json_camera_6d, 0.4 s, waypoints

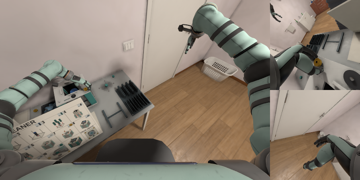R 321 -249 566, 0 64 77, 54 -65 54, 69, tips 12 -2 104, 18 80 105, 3 80 105. L -348 -8 652, -1 61 79, -100 5 -5, 34, tips 13 -16 104, 18 -62 105, 3 -62 105. Base. Head 0 52. Camera 706, 0 -61 -79
{"right": {"position": [0.321, -0.249, 0.566], "rotation": [-0.840, -0.419, 0.343, 0.542, -0.647, 0.536], "gripper": 0.069, "thumb": [0.012, -0.002, 0.104], "index": [0.018, 0.080, 0.105], "middle": [0.003, 0.080, 0.105]}, "left": {"position": [-0.348, -0.008, 0.652], "rotation": [0.073, 0.791, -0.608, -0.997, 0.051, -0.053], "gripper": 0.034, "thumb": [0.013, -0.016, 0.104], "index": [0.018, -0.062, 0.105], "middle": [0.003, -0.062, 0.105]}, "base": [0.000, 0.000, 0.000], "head": [-0.001, 0.899]}

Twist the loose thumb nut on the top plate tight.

{"right": {"position": [0.322, -0.249, 0.567], "rotation": [-0.841, -0.419, 0.343, 0.541, -0.647, 0.536], "gripper": 0.069, "thumb": [0.012, -0.002, 0.104], "index": [0.018, 0.080, 0.105], "middle": [0.003, 0.080, 0.105]}, "left": {"position": [-0.348, -0.008, 0.652], "rotation": [0.783, 0.495, -0.376, -0.621, 0.622, -0.477], "gripper": 0.034, "thumb": [0.013, -0.016, 0.104], "index": [0.018, -0.062, 0.105], "middle": [0.003, -0.061, 0.105]}, "base": [0.001, -0.001, 0.000], "head": [-0.001, 0.897]}
